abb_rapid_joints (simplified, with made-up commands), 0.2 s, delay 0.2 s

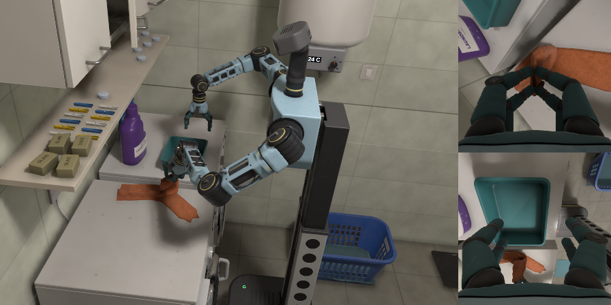R joints 92 74 -110 104 -94 72 30, 438 -376 1051, 0 0 -100, -100 0 0, 94, tips 19 -55 131, 19 55 131, -19 55 131, -19 -55 131. L joints 49 13 -77 84 36 -61 29, 506 -71 977, 37 -33 -87, -65 58 -50, 0, tips 18 7 128, 19 -9 128, -19 -7 130, -19 7 130. Torso joints 885. Base. Camera 187 1386 2106, 5 -83 -56, -99 -9 6
T_ROB_R: MoveAbsJ [92.1,74.5,-110.2,103.7,-94.1,72.0,29.6], v10, fine, tool0;
T_ROB_R: g_MoveTo 94.2;
T_ROB_R: Set_thumb [18.6,-55.1,130.8];
T_ROB_R: Set_index [18.6,55.3,131.4];
T_ROB_R: Set_middle [-18.6,55.2,130.9];
T_ROB_R: Set_ring [-18.6,-54.9,130.9];
T_ROB_L: MoveAbsJ [49.4,13.3,-77.2,83.8,36.4,-60.6,29.0], v10, fine, tool0;
T_ROB_L: g_MoveTo 0.0;
T_ROB_L: Set_thumb [18.4,6.9,128.5];
T_ROB_L: Set_index [18.6,-8.8,128.5];
T_ROB_L: Set_middle [-18.6,-7.0,129.6];
T_ROB_L: Set_ring [-18.6,7.4,129.5];
Set_torso [885.2];
Set_base [0.0,0.0,0.0];

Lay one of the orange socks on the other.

T_ROB_R: MoveAbsJ [92.1,74.5,-110.2,103.6,-94.0,72.0,29.5], v10, fine, tool0;
T_ROB_R: g_MoveTo 94.7;
T_ROB_R: Set_thumb [18.6,-55.3,130.8];
T_ROB_R: Set_index [18.6,55.7,131.3];
T_ROB_R: Set_middle [-18.6,55.6,130.8];
T_ROB_R: Set_ring [-18.6,-55.3,130.9];
T_ROB_L: MoveAbsJ [47.8,14.6,-79.4,82.2,41.5,-66.9,26.4], v200, fine, tool0;
T_ROB_L: Set_thumb [18.5,-15.0,115.0];
T_ROB_L: Set_index [18.6,23.4,105.8];
T_ROB_L: Set_middle [-18.6,26.5,104.0];
T_ROB_L: Set_ring [-18.6,-26.3,103.8];
Set_base [-0.1,0.0,0.0];
